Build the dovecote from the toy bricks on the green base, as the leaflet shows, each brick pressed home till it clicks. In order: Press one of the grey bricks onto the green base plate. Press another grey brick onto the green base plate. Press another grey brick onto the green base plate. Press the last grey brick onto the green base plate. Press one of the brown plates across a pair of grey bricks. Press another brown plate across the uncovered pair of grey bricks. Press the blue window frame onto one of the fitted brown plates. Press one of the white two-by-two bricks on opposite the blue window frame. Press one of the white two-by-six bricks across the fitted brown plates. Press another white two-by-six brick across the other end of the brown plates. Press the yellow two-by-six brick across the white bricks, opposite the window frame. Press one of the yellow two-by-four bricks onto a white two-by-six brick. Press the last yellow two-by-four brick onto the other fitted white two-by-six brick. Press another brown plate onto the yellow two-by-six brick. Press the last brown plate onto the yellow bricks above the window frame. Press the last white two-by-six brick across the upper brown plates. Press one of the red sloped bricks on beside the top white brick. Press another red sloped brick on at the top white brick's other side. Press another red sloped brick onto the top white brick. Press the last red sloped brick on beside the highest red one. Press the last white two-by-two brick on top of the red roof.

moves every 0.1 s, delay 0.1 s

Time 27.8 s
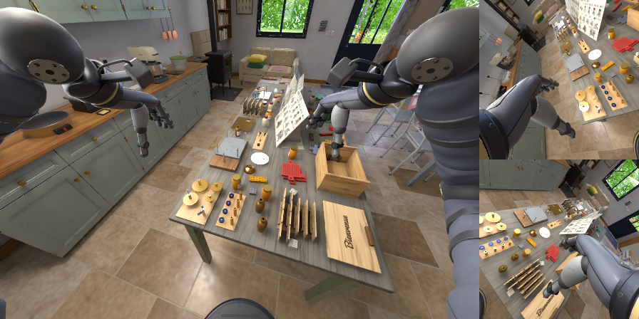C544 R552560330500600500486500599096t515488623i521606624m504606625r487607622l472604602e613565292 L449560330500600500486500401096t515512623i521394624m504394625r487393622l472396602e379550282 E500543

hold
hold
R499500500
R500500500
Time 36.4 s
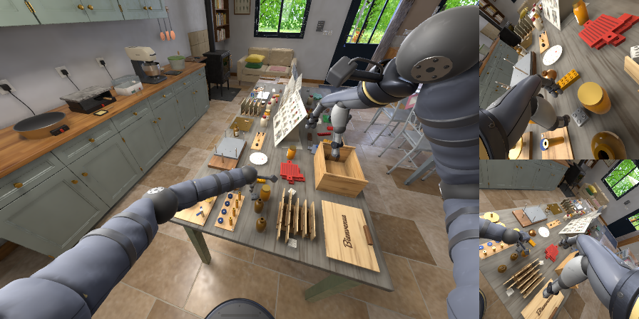C544 R551559330500600500486500599096t515488623i523606624m506606625r490540568l479539563e613565293 L515663374500600500485500401045t515483624i524423625m506423625r490459566l479461559e446596305 E500543

Rr500500498l500500498 L487455492t501492499i499505499m500504499r500500499e471481509
Rl500500498 L480450487t500501501i500501500m500501501r500501500e464480507
L476448484t500502501i500499500e462480504
L473448482r500500501e461479501
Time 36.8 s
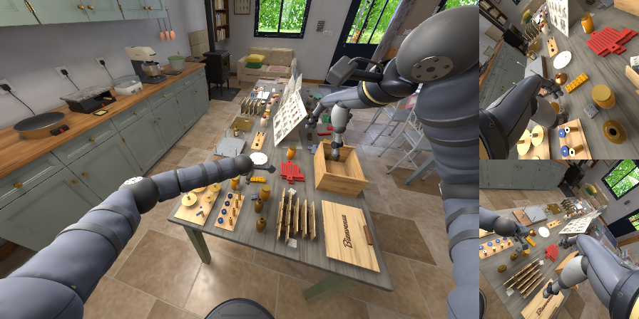C544 R551559330500600500486500599096t515488623i523606624m506606625r490540566l479539560e613565293 L508642369500600501485501401040t515480624i524425625m506425626r490460566l479461559e431588308 E500543

L471450481m500499500e462479499
L470451480e466479498
L470452480499499500500e467478496
L469452479
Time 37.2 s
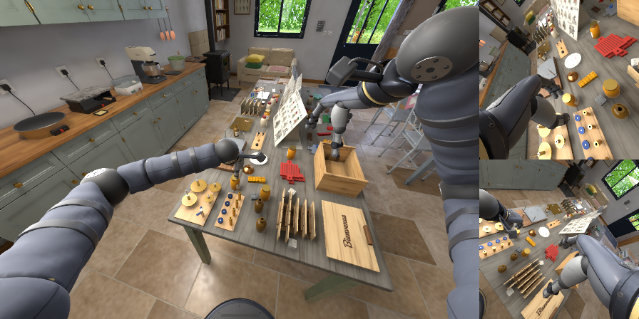C544 R551559330500600500486500599096t515488623i523606624m506606625r490540566l479539560e613565293 L497623362501600501485501401043t515482625i524424625m506424626r490460566l479461559e419581307 E500543

L468453478
R499503501t500504501i501493501m500496500 L467453478
R493517506500500497500t500512501i501485501m500488500e505497496 L467454478499500501500
R486533513500501495500i500486501m500488500e506492495 L467454478
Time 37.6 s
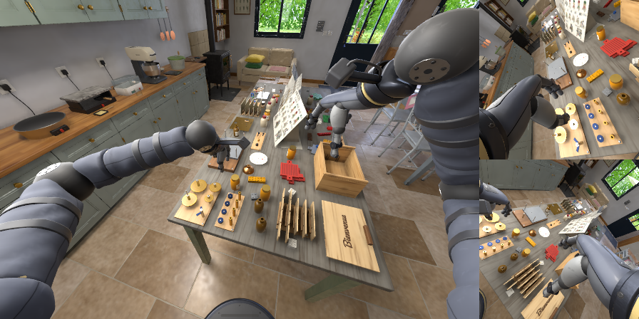C544 R550562331502600500486500599092t515493624i524597626m506601625r490540566l479539560e614565292 L482601352501600501486501401043t515482625i524424625m506424626r490460567l479461559e402570302 E500543

R481545519501501493500t500513500i500489500m500488500e503490498 L466454478
R478553522501501492500t500512500i500489500m500488500e495495505 L465455478
R477557523501501491500t500514500i500489500m500488500e487508512 L465456477
R476558523502501491500t500511500i500496500m500488500e478518517 L465456477
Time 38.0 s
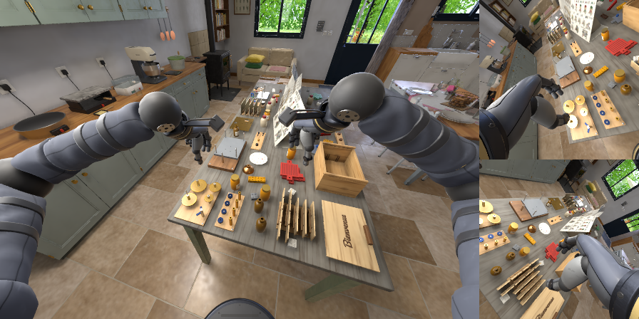C544 R542583340514599500487502599059t515509624i524582626m506585625r490540566l479539560e612563294 L467582342500600501486501401043t515482625i524424625m506424626r490460567l479461559e390561295 E500543

R476558523502501492500t500504500i500496500m500495500e475522517 L466456477
R476558523502501492500t500503500i500497500m500496500 L467457478
R477558522502501491500t500502500l500500499 L470462480
R477559522502501491500t500512499i499493499m500494499r500501498l501501498 L475469483
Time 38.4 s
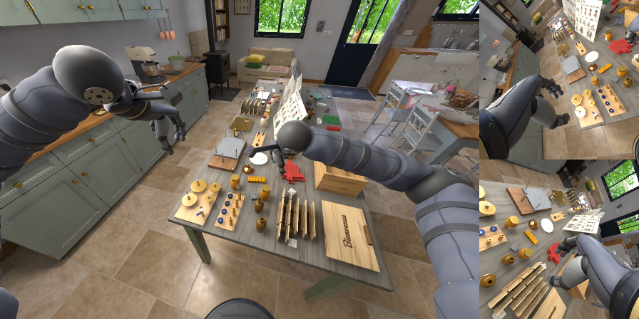C544 R534605348525597501489501599049t515515624i524578626m506579625r490540566l479539560e603570300 L455566333500600501486501401043t515482625i524424625m506424626r490460567l479461559e383555288 E500543

R477559522502501491500t500502500i500498500m500498500r500501500l500500499 L485482490
R477560522502501491500t500498500i500501500m500501500e463522511
R479560522502501492500r500500501l500500501e461525508
R480560521502501492500e459529504 Le499497499
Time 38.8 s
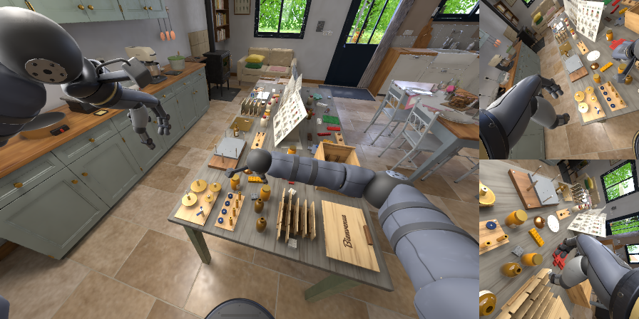C544 R524633359539592503491501600045t515517624i524577625m506577625r490541566l478539559e584583306 L449560330500600500486500401043t515482625i524424625m506424626r490460567l479461559e380552283 E500543

R481559518502500492500t500499500e458528501 L500500500500499500500
R483554515502500492500e459523499
R488545510502500494500e468518497
R493534505501500497500
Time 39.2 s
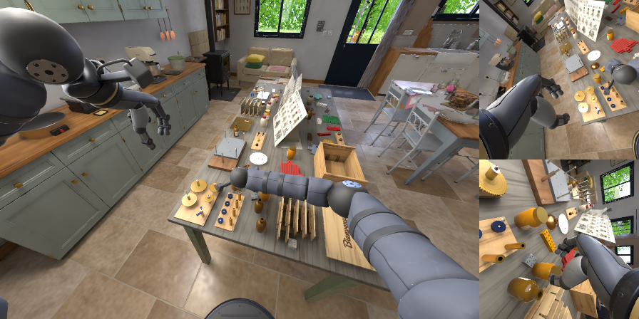C544 R518654365548587503491501600047t515516624i524577625m506578625r490540566l479539560e571592306 L449560330500600500487500401043t515482625i524424625m506424626r490460567l479461559e379551283 E500543

R498519502
R500507500
R500501500501500500500
hold
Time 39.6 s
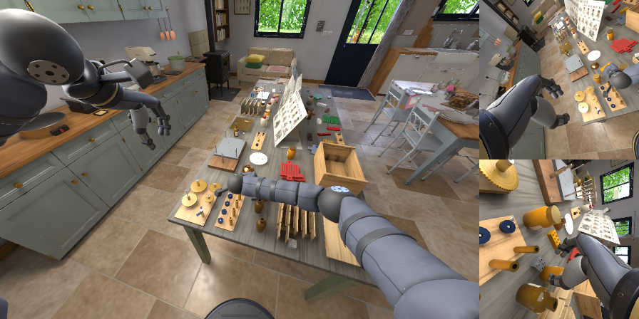C544 R517661366550587504491500600047t515516624i524577625m506578625r490540566l479539560e565596305 L449560330500600500487500401043t515482625i524424625m506424626r490460567l479461559e379551283 E500543

R500501500
R502509500
R505519500
R505526500
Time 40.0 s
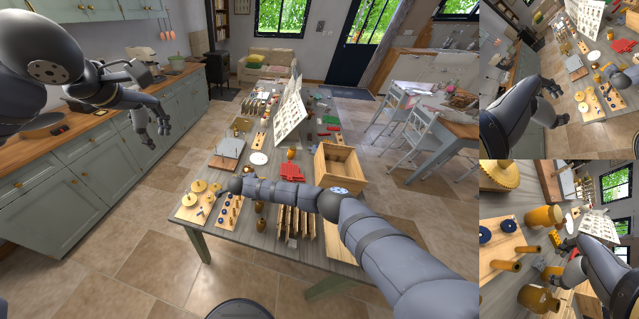C544 R518665366550586504492500600047t515516624i524577625m506578625r490540566l479539560e565598304 L449560330500600500487500401043t515482625i524424625m506424626r490460567l479461559e379551283 E500543

R504526500t500504500i500496500m500496500
R502524500t500505500i500495500m500495500
R501519500t500505500i500495500m500495500
R500511500t500504500i500495500m500495500
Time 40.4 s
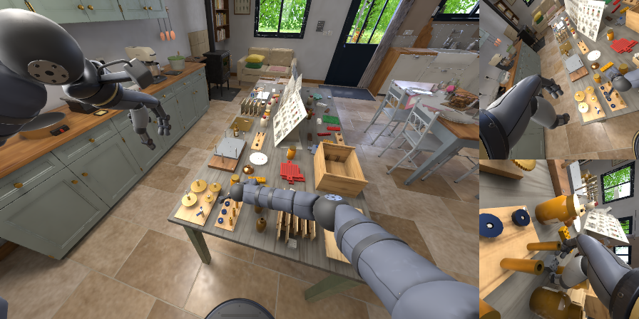C544 R519675366550586504492500600038t515520624i524573625m506573625r490540566l479539560e562602302 L449560330500600500487500401043t515482625i524424625m506424626r490460567l479461559e379551283 E500543

R500504500t500504500i500495500m500495500
R500502499i500495500m500495500
Rt500504500i501495500m500495500
Rt500504500i501494500m500495500
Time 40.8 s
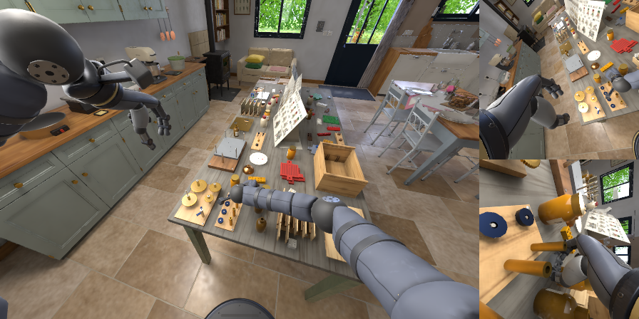C544 R518676367550586505491499600030t515523624i523569626m506568625r490540566l479539560e561602302 L449560330500600500487500401043t515482625i524424625m506424626r490460567l479461559e379551283 E500543

Rt500499500i501494500m501500500
Rt500501499i500498499m500499499
R501500498t501515496i499493497m500493497r500500499l500500499
R501486498499500501500t502529491i498487496m499487495r500500497l501500497e509492505
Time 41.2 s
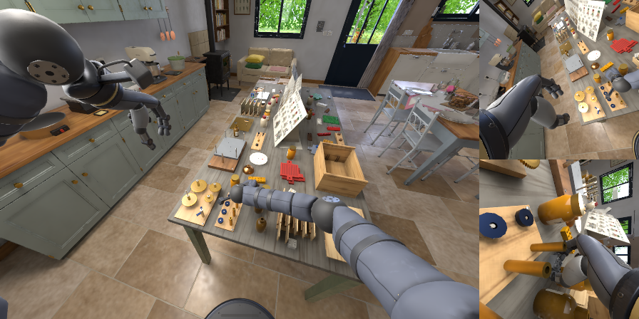C544 R518675367550587505491499600029t515523624i524567626m506567625r490540566l479539560e561602302 L449560330500600500487500401043t515482625i524424625m506424626r490460567l479461559e379551283 E500543

R501468499499500503500t503532489i498485495m499485494e517484509
R502450499499500505500t502527492i499487496m499487495r500500497l501501497e526478510
R504441497499500506500t503529490i499485495m500485494r500500497l501500498e530476508
R506435495499499507500t503533488i498484495m500484494l500500498e532474506
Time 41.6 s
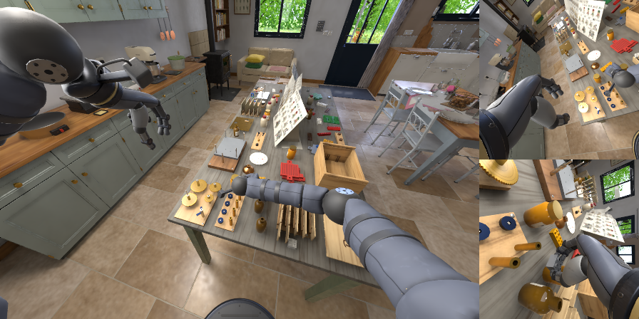C544 R519657366544590504491500600026t515525624i524566625m506566625r490540562l479540556e572594305 L449560330500600500487500401043t515482625i524424625m506424626r490460567l479461559e379551283 E500543

R508434493499499508500t504534486i498483494m499483493r500500497l500500498e532473504
R511434491498500508500l500500498e531474502
R512435489498500507500t504534487r500501497l500501498e529475500
R514436486498499507500l500501498e528475498
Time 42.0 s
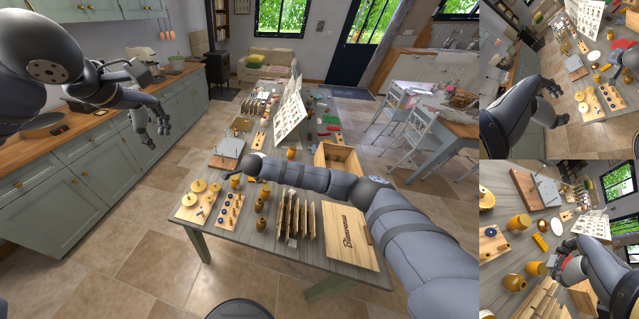C544 R523629362533594503490500600025t515526624i524566625m506566625r490540559l479540553e585583306 L449560330500600500487500401043t515482625i524424625m506424626r490460567l479461559e379551283 E500543

R516437484499499508500e527475496
R518438482499499508500r499501498l500501499e527474494
R520439480498499507500
R522440478498499507500
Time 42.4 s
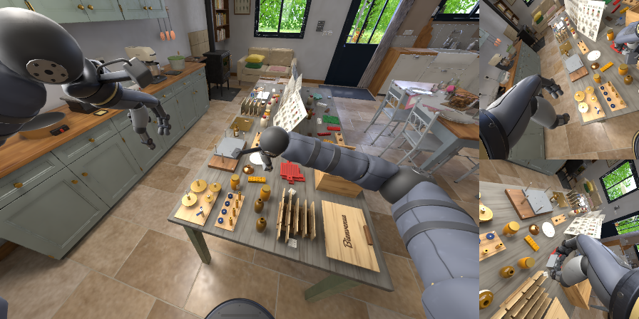C544 R530604354523597503488500599025t515525624i524566625m506566625r490542557l478541552e597573303 L449560330500600500487500401043t515482625i524424625m506424626r490460567l479461559e379551283 E500543

R523441476499500508500r500502499l500501499
R524443474499500508500
R526445472498499508500e529475482
R528447470498499507500e532467477
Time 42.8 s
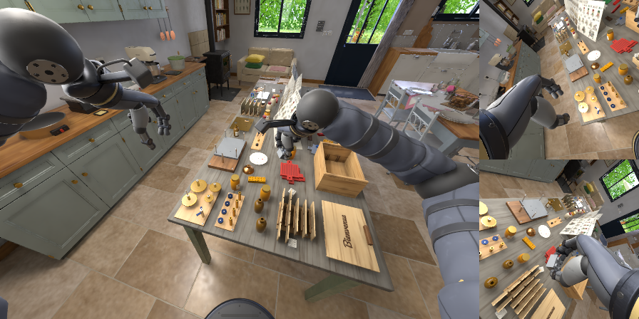C544 R539579343511599502487500599025t515525624i524566625m506566625r490543556l478542551e609563297 L449560330500600500487500401043t515482625i524424625m506424626r490460567l479461559e379551283 E500543

R529449469499499507500e531471474
R527456471499499507500e525479474
R523466475498499506500e524480473
R514480485e514484482
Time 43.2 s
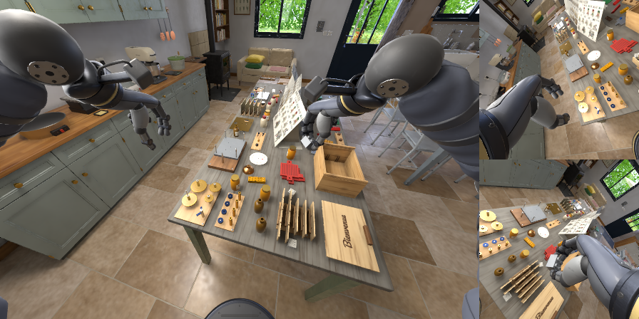C544 R549563333502600501486499599025t515525624i524566625m506566625r490543556l478542551e618555289 L449560330500600500487500401043t515482625i524424625m506424626r490460567l479461559e379551283 E500543

R505492495
Rt503531488i497484495m500485493
Rt502524492i497488496m500488495
hold
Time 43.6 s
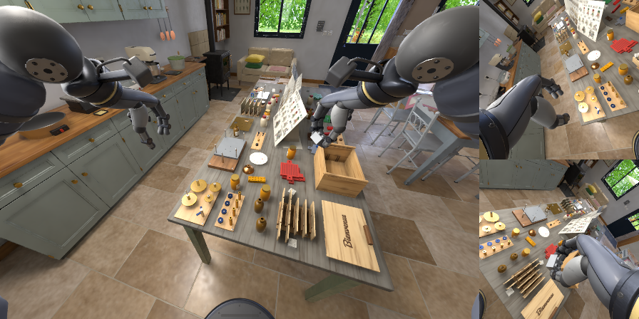C544 R551559330500600500486500599025t515525624i524566625m506566625r490543556l478542551e622551284 L449559330500600500487500401043t515482625i524424625m506424626r490460567l479461559e379551283 E500543

hold
hold
hold
R500500500
hold
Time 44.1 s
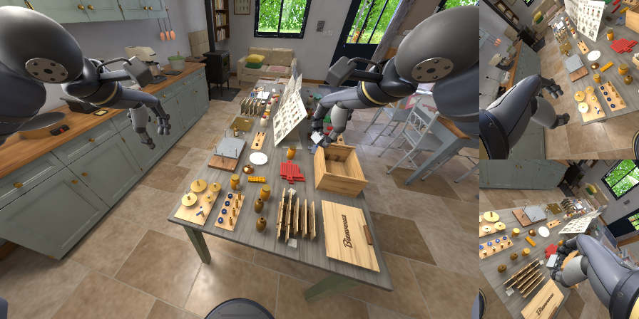C544 R551559330500600500486500599026t515525624i523566625m506566625r490543556l478542551e622551284 L449559330500600500487500401043t515482625i524424625m506424626r490460567l479461559e379551283 E500543

hold
hold
B500500499
B499500495
B499500489
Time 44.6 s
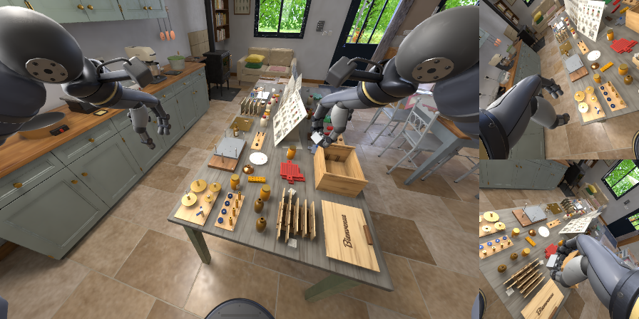C544 R552559330501600500486500599026t515525624i523566625m506566625r490543556l478542551e622551284 L449559330500600500487500401043t515482625i524424625m506424626r490460567l479461559e379551283 E500543

B498500482
B497500476
R502500499 L502499500 B496500471
B496500466
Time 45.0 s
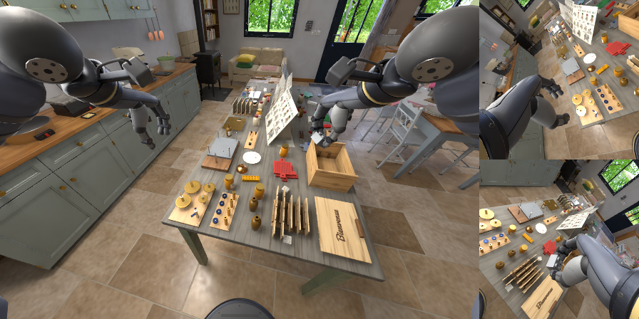C544 R552559330501600500486500599026t515525624i523566625m506566625r490543556l478542551e621551285 L449559330500600500487500401043t515482625i524424625m506424626r490460567l479461559e379551282 E500543

B495500460
B494500454
L501500500500501500500 B494500450
R501499499 B494500445
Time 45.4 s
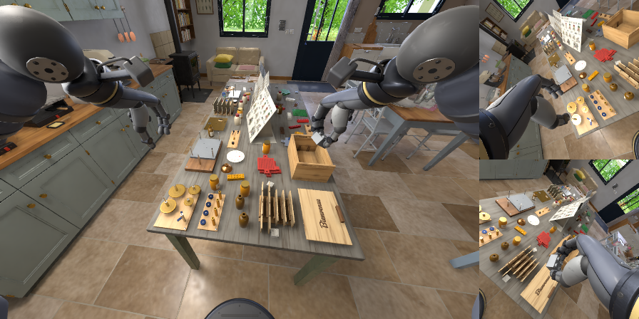C544 R552559330501600500486500599026t515525624i523566625m506566625r490543556l478542551e622551284 L450559330500600500486500401043t515482625i524424625m506424626r490460567l479461559e380551283 E500543

B493500441
R501500500 B492501436
R501500499500501500500 B491501432
B491501429
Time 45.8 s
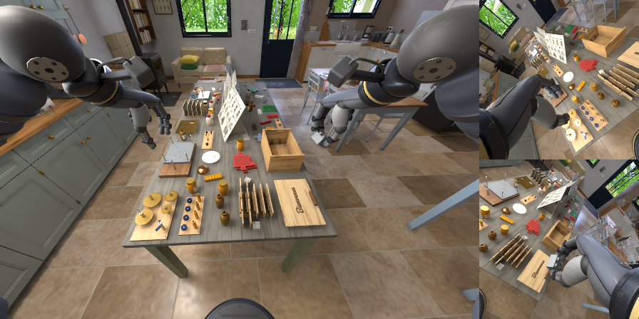C544 R552559330500600500486500599026t515525624i523566625m506566625r490543556l478542551e620551287 L450559330500600500486500401043t515482625i524424625m506424626r490460567l479461559e378551280 E500543

B491501426
B491501423
L500500500 B490501420
Rt501525492i499488497 B490501418
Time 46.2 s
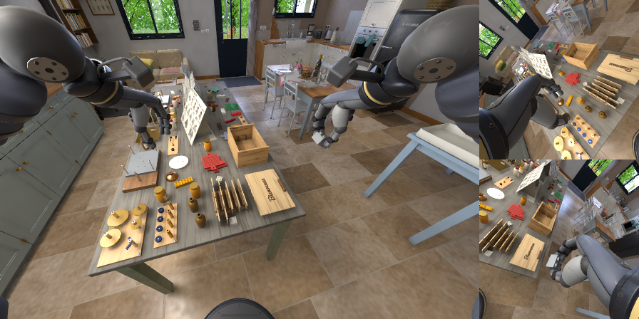C544 R552559330500600500487500599026t515525624i523566625m506566625r490543556l478542551e622551283 L450559330500600500486500401043t515482625i524424625m506424626r490460567l479461559e380551283 E500543

L501500499 B490501416
B490501415
B489501414
B489501413
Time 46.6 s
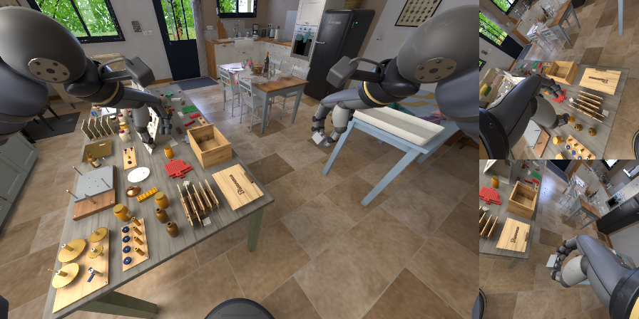C544 R552559330500600500487500599026t515525624i523566625m506566625r490543556l478542551e619551288 L450559330500600500486500401043t515482625i524424625m506424626r490460567l479461559e377551280 E500543

B489501413
B490501413
B490501414
B490501415
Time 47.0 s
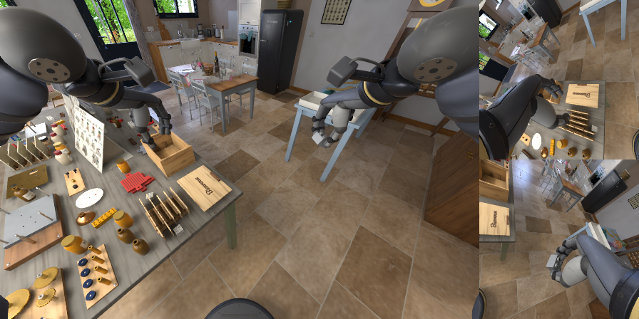C544 R552559330500600500487500599026t515525624i523566625m506566625r490543556l478542551e622551284 L450559330500600500486500401043t515482625i524424625m506424626r490460567l479461559e379551283 E500543

B490501417
B490501418
B490501420
B490501423
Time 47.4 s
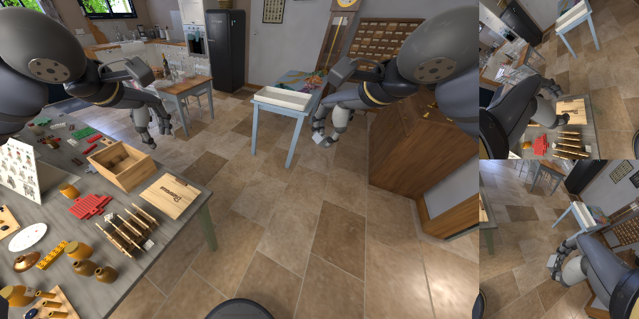C544 R552559330500600500487500599026t515525624i523566625m506566625r490543556l478542551e622551283 L450559330500600500486500401043t515482625i524424625m506424626r490460567l479461559e379551283 E500543

B491501427
B492501430
B492501433
L499500500 B492501437
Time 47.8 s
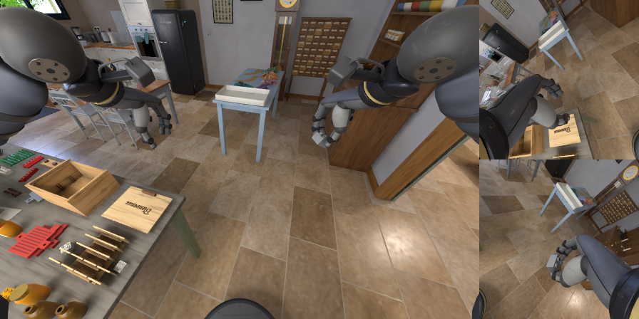C544 R552559330500600500487500599026t515525624i523566625m506566625r490543556l478542551e622551283 L450559330500600500486500401043t515482625i524424625m506424626r490460567l479461559e380551283 E500543

B493501441
B494501446
R499500500 L499500499 B494501451
B495501456
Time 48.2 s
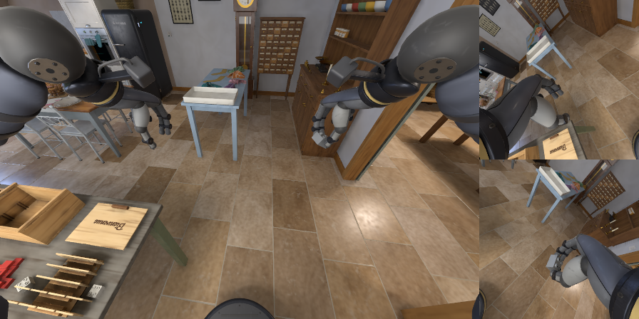C544 R552559330500600500487500599026t515525624i523566625m506566625r490543556l478542551e622551284 L450559330500600500486500401043t515482625i524424625m506424626r490460567l479461559e379551283 E500543

B496501461
B496501466
L499500500 B496501472
R499499500 B497501478
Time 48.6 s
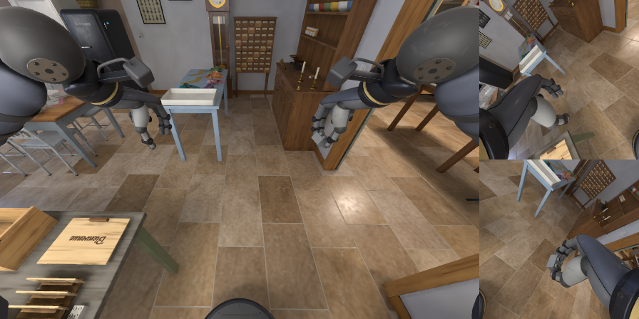C544 R552559330500600500487500599026t515525624i523566625m506566625r490543556l478542551e622551284 L450559330500600500486500401043t515482625i524424625m506424626r490460567l479461559e379551283 E500543

B499501484
R498500501500499500500 L498500500 B499501490
hold
hold
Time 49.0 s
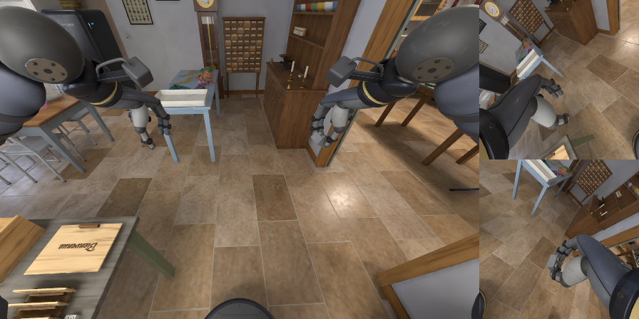C544 R552559330500600500486500599026t515525624i523566625m506566625r490543556l478542551e622551284 L449559330500600500486500401043t515482625i524424625m506424626r490460567l479461559e379551283 E500543

hold
hold
hold
B500500500
B504500500
